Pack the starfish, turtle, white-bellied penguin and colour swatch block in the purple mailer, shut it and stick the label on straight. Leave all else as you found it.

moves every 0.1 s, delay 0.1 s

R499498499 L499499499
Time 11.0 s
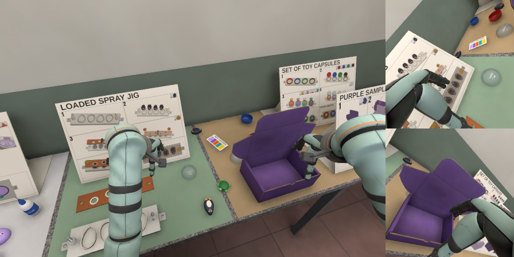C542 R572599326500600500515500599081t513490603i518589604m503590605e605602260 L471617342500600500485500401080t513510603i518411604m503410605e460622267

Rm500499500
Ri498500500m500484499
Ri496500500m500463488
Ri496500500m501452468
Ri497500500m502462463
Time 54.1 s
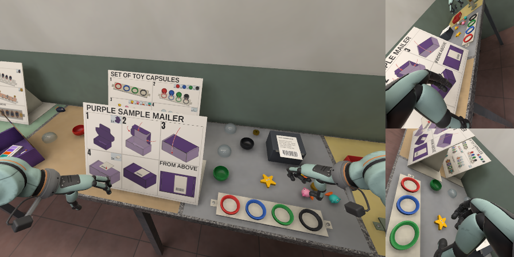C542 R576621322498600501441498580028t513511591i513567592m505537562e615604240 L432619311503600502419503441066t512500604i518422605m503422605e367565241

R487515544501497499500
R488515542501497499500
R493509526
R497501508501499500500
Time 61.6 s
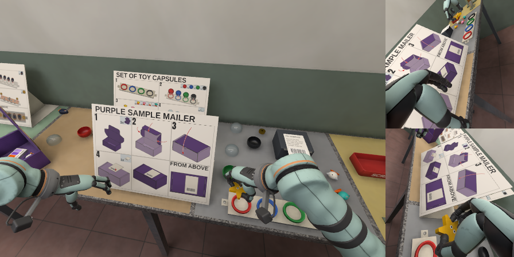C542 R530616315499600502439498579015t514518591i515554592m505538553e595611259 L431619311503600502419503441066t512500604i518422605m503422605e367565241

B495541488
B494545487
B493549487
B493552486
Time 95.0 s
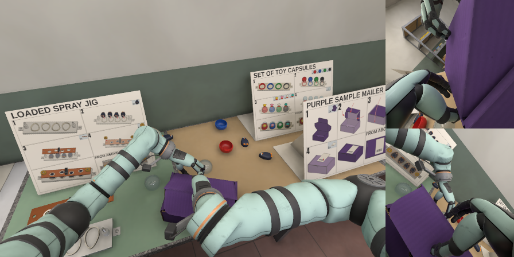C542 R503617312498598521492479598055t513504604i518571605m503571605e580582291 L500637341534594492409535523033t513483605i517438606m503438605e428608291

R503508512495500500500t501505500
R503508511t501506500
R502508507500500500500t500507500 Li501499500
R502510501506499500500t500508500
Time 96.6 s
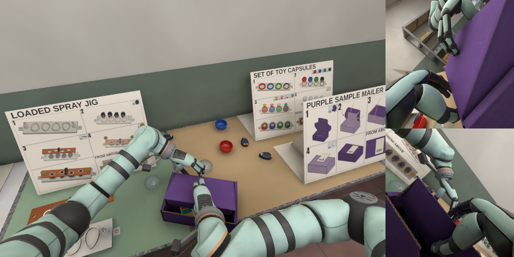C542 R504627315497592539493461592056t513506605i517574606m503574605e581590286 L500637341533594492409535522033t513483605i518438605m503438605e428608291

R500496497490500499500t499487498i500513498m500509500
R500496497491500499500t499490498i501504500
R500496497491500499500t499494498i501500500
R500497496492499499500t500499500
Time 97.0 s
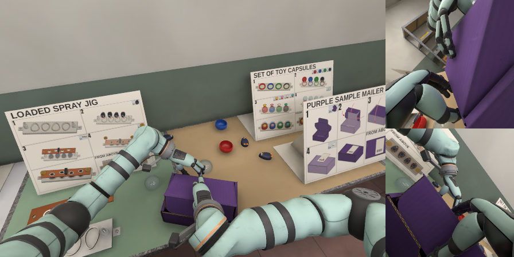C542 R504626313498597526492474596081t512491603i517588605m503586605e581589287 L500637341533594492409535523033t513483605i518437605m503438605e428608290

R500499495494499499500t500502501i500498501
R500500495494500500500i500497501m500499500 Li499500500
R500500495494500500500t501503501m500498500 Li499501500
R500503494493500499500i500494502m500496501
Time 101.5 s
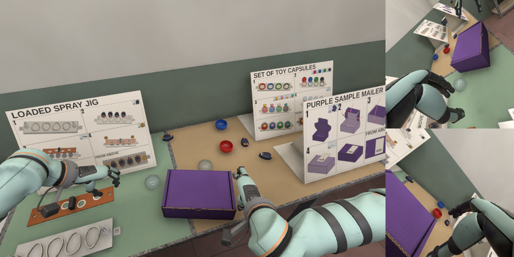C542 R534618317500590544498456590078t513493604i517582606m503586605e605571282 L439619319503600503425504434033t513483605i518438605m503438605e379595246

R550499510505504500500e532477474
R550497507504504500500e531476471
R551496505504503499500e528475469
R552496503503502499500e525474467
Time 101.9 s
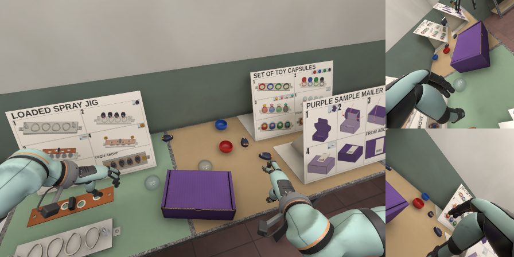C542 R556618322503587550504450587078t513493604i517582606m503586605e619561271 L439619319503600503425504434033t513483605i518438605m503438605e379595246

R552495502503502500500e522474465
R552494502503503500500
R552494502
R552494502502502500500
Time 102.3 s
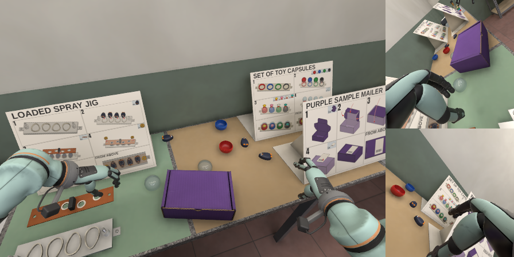C542 R579616324505584553506446584078t513493604i517582606m503586605e630550255 L439619319503600503425504434033t513483605i518438605m503438605e379595246

R551494502503502500500
R551494502503502500500e506485472
R551494501502502500500e503487477
R551494501502502500500e502489480
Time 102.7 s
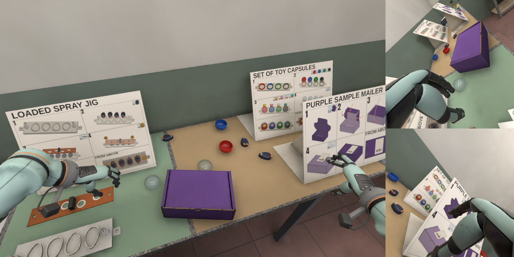C542 R602614325506582556508443582078t513493604i517582606m503586605e634543241 L439619319503600503425504434033t513483605i518438605m503438605e379595246

R552494502502502500500e502493481
R551494502502502500500e501496486
R551494501503503499500
R539494501
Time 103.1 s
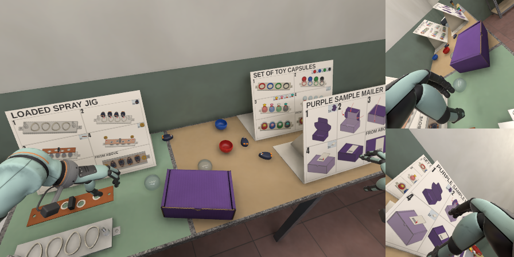C542 R625611327508581558511441580078t513493604i517582606m503586605e635539232 L439618319503600503425504434033t513483605i518438605m503438605e378595246

R518497500
hold
R499498499
hold
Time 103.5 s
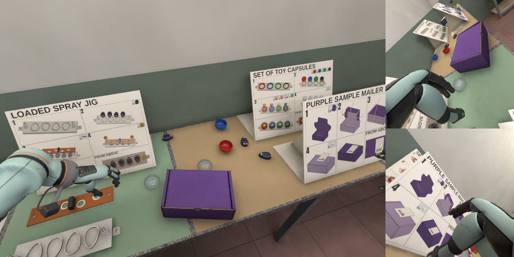C542 R633611327509580559511440579078t513493604i517582606m503586605e635539230 L439618319503600503425504434033t513483605i518438605m503438605e378595246

hold
hold
R499498500 L499499499
hold
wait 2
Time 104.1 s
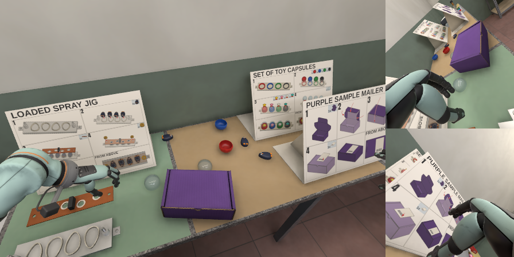C542 R633611327509580559511440579078t513493604i517582606m503586605e635539230 L439618319503600503425504434033t513483605i518438605m503438605e378595246

B500499500
B501495502
B502489504
B504483506
R503501499 B505477508
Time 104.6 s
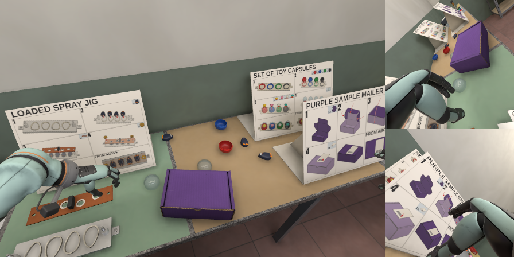C542 R633610327509580559511440579078t513493604i517582606m503586605e636539230 L439619319503600503425504434033t513483605i518438605m503438605e380595246

B506471510
B507466511
L501498499 B509462513
B510457515
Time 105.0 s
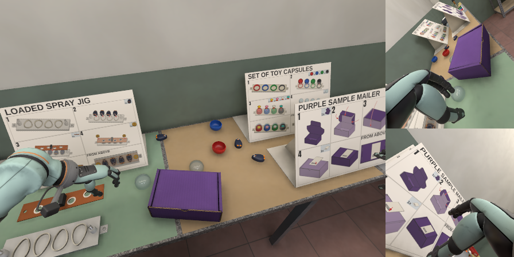C542 R633611327509580559511440579078t513493604i517582606m503586605e635539230 L439619319503600503425504434033t513483605i518438605m503438605e379595246

B511452517
B512447518
B512444519
B513441520
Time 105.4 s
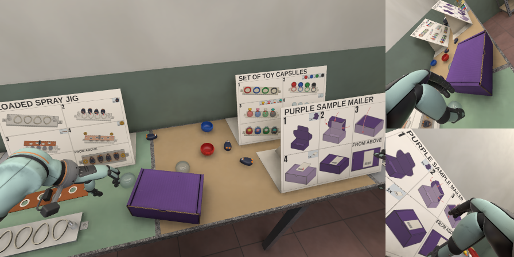C542 R633610327509580559511440579078t513493604i517582606m503586605e636539231 L439619319503600503425504434033t513483605i518438605m503438605e379595246

B514438521
B515435522
B515434523
B516432524
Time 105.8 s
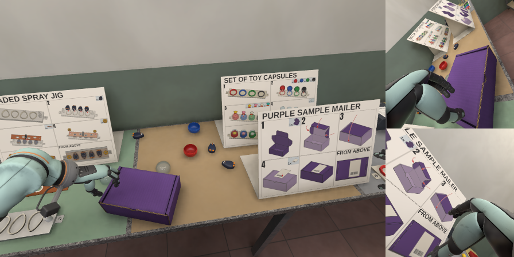C542 R633611327509580559511440579078t513493604i517582606m503586605e635539231 L439619319503600503425504434033t513483605i518438605m503438605e379595246

B516430524
B516430524
L500498499 B516430524
B516431524
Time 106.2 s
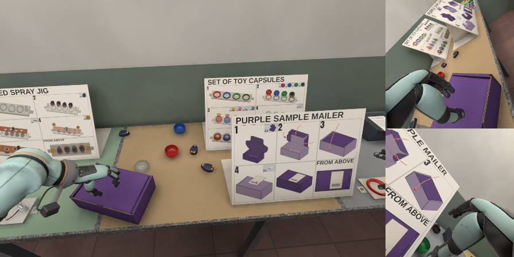C542 R633611327509580559511440579078t513493604i517582606m503586605e635539231 L439619319503600503425504434033t513483605i518438605m503438605e379595246

B516432524
B516433523
B515435522
B514437522
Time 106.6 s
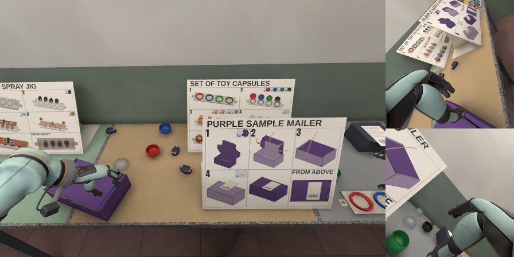C542 R633611327509580559511440579078t513493604i517582606m503586605e634539231 L438618319503600503425504434033t513483605i518438605m503438605e378595246

B513440521
B513443519
B512447518
B511451517
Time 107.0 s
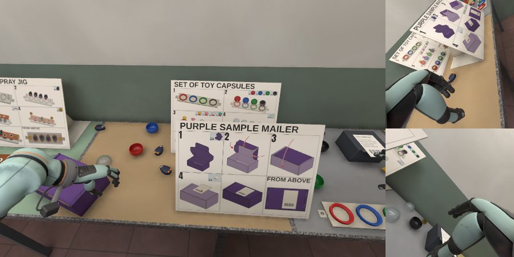C542 R633611327509580559511440579078t513493604i517582606m503586605e634539231 L438618319502600503425504434033t513483605i518438605m503438605e378595246

B510455515
B509460514
B508465512
B506471510
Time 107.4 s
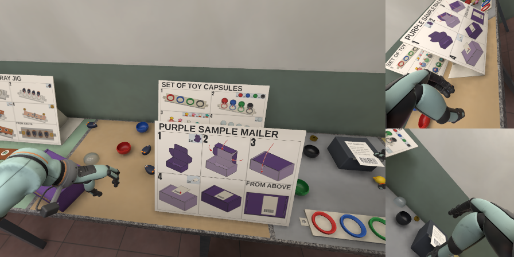C542 R632611327509580559511440579078t513493604i517582606m503586605e634539230 L438618319502600503425504434033t513483605i518438605m503438605e378595246

B505476508
B504481507
B503487505
B502493502
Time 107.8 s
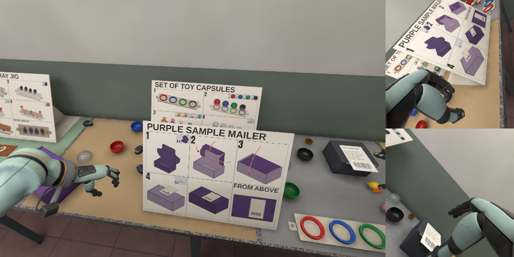C542 R632611327509580559511440579078t513493604i517582606m503586605e634539230 L438618319502600503425504434033t513483605i518438605m503438605e378595246

hold
hold
hold
hold
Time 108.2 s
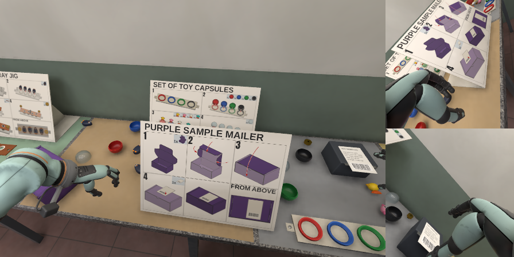C542 R632611327509580559511440579078t513493604i517582606m503586605e634539230 L438618319503600503425504434033t513483605i518438605m503438605e378594246

hold
R505500503t500504501i500503499m500498500
R509500507t500510500i500497499m500493500
R509500508t500513500i500493499m500488500
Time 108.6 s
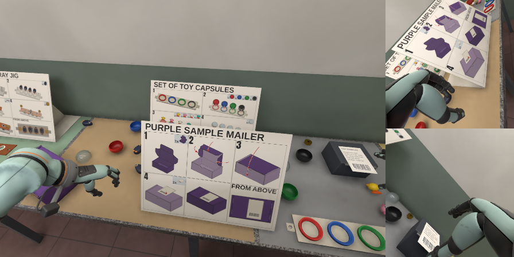C542 R634611328509580559511440579078t513494604i517582606m503586605e635539231 L438618319503600503425504434033t513483605i518438605m503438605e378594246

R509499507t500511500m500488500
R509499507t499511500i501492499m500488500
R509500507t499513500i501489500m500488500
R510500507500501500500t500513500i500488500m500488500
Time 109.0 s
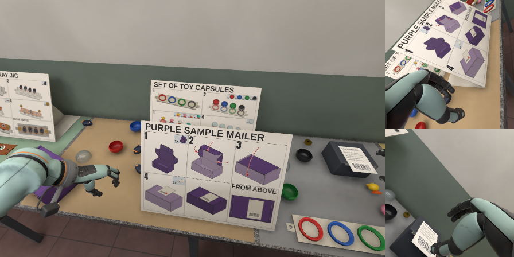C542 R638612331509580559511440579054t513507605i517575605m504573605e635541234 L438618319503600503425504434033t513483605i518438605m503438605e378594246

R510500508i500488500m500492500
R509500508t500503500i500495500m500495500
R509500507t500502500i500495500m500496500
R505499503t500508498i500494499m500496499
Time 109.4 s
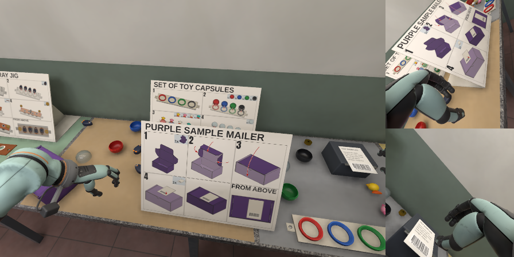C542 R642612335509580559512440579030t513519605i518561605m504561605e634543236 L438618319503600503425504434033t513483605i518438605m503438605e378595246

Rt500501500i500497500m500498500
R500498499
hold
R499501499
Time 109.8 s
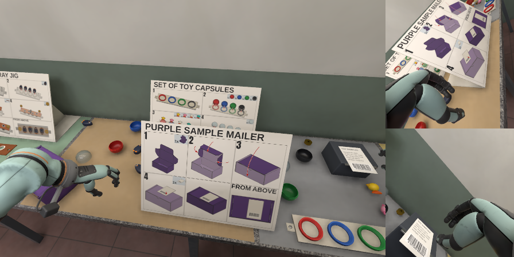C542 R644613337509580559512440579025t513521604i518558605m504558605e634543237 L438618319503600503425504434033t513483605i518438605m503438605e378594246

R499514502e501517503 Le500500501
R500528506e501532505
R501532507e499534508
R500528507501499500500e498534506
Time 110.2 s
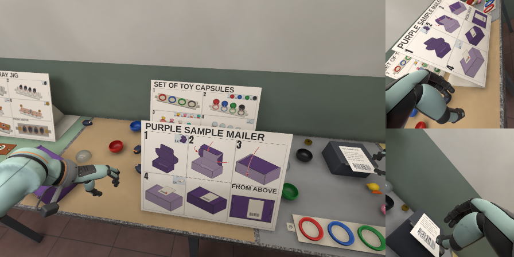C542 R644621338509580559512440579026t513520605i518558605m504558605e635550239 L438618319503600503425504434033t513483605i518438605m503438605e378594246

R500521507e497530505
R501516507e496524505
R500507505500501500500e497514503
hold
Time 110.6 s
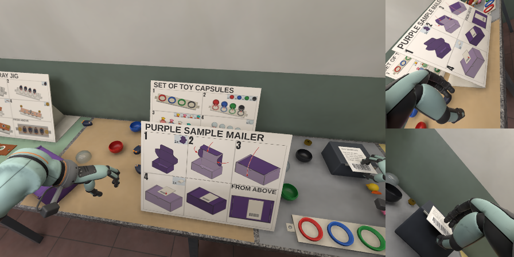C542 R644631342508580560512440579026t513520605i518558605m504558605e633563241 L438619319503600503425504434033t513483605i518438605m503438605e378595246

hold
R500498499
hold
Rt500503500i500497500m500497500
Rt500505500i500494500m500495500
Rt500505500m500494500
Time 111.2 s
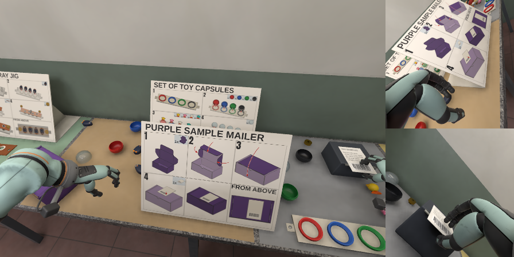C542 R644631342509580559512440579025t513520605i518558605m504558605e633565241 L438619319503600503425504434033t513483605i518438605m503438605e378595246

Rt500505500i500494500m500494500
Rt500505500i500494500m500494500
Rt500505500i500494500m500494500
Rt500505500i500494500m500494500
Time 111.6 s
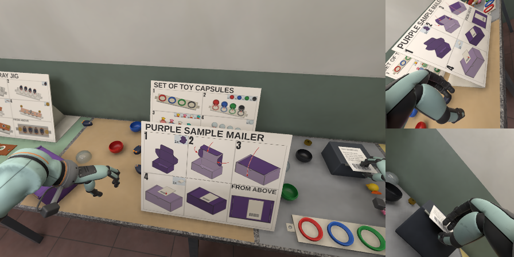C542 R644631342509580559512440579012t513526605i518551606m504551606e633565241 L438619319503600503425504434033t513483605i518438605m503438605e378595246

Rt500506500i500494500m500499500
Rt500503499i500497499m500498499
Rt501507498i499495498m500496498
Rt501508497i499495497m500496498
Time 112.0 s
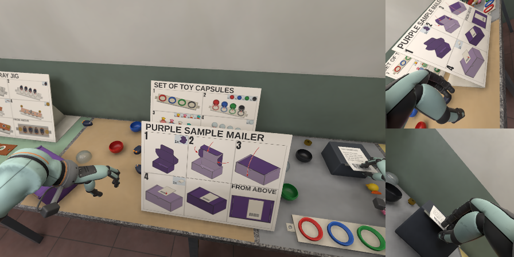C542 R645631342509580560512440579007t513528605i518547607m504549606e633564241 L439619319503600503425504434033t513483605i518438605m503438605e379595246

hold
hold
Ri500495498m500496498
Ri500494498m500495498
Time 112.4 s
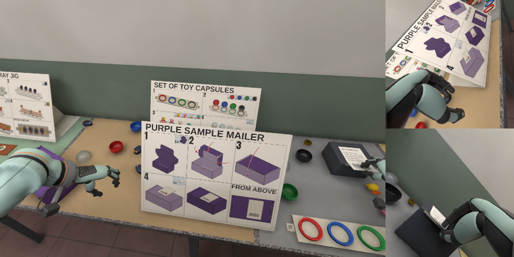C542 R645631343509580560512440579004t513531604i518546605m503549606e633564241 L439619319503600503425504434033t513483605i518438605m503438605e379595246

R500499500t501507498
R500493501i499493498
R500486504t501508497i499493497e501497497
R501479507t500507498i499493497m500497499e502498496
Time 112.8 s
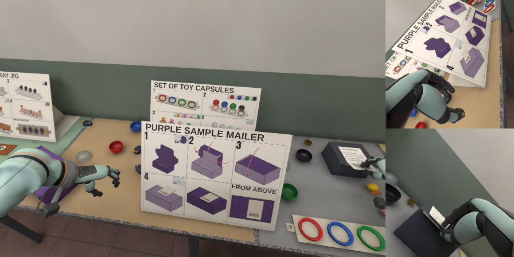C542 R645630343509580560512440579001t513532604i518545605m503546605e634564241 L438619319503600503425504434033t513483605i518438605m503438605e379595246

R501474508m500498499e502495496
R501469509e502493499
R501465509m500498499e501488497
R501463504e502483498
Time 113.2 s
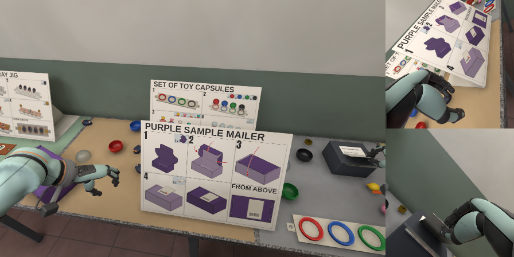C542 R645619346509580559512440579000t513534603i517543604m503544604e634561239 L438618318503600503425504434033t513483605i518438605m503438605e378594246

R499460498t500506498
R493465484500502500500
R489470469500504500500
R487476458500505500500
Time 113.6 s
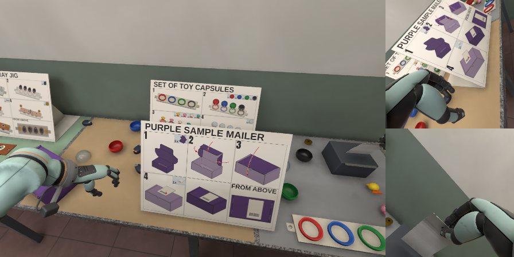C542 R644603345510580559513440579000t513534603i517543604m503544604e635549235 L438618318503600503425504434033t513483605i518438605m503438605e378594246

R485480452500505500500
R484482450500506500500m501497499
R484481451500506500500
R484481452500506501500
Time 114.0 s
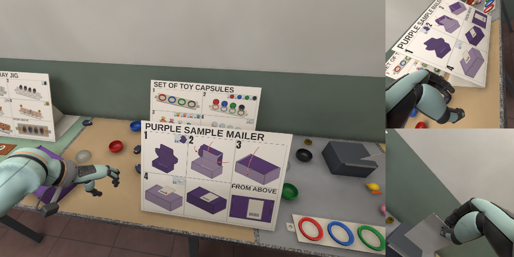C542 R638594325515580558520440577000t512534603i517543604m503544604e634533220 L438618319503600503425504434033t513483605i518438605m503438605e378594246

R484483455500506501500e484471469
R490489472
hold
hold
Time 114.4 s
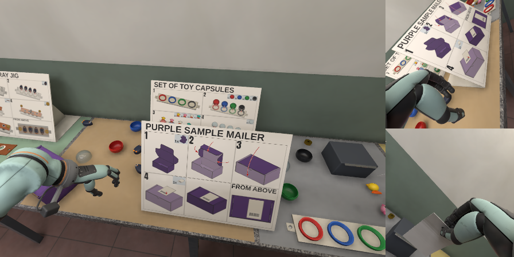C542 R633587308520580557526440575000t513534603i517543604m504544604e628522208 L439618319503600503425504434033t513483605i518438605m503438605e379595247

hold
hold
Ri500496499m500496498
hold
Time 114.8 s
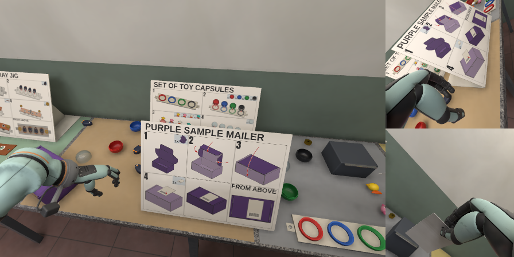C542 R633588308519580557526440576000t513534603i517543604m504544604e628522207 L438618319503600503425504434033t513483605i518438605m503438605e378595246

R500498498
R500498498
hold
hold
